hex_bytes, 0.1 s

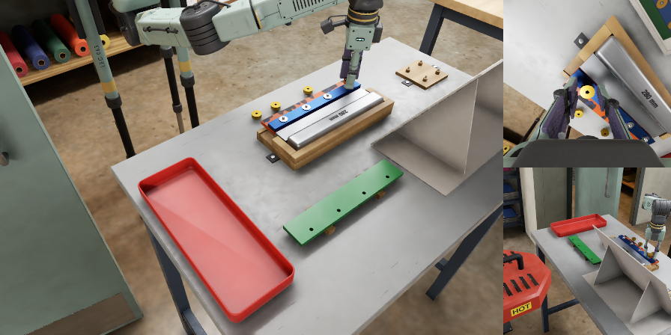R 233 528 803, 0 100 0, -15 0 -99, 33. Base. Camera 603, -1 73 69, 100 1 0

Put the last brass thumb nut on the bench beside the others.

8008008007FF7FFA39B9B800800800
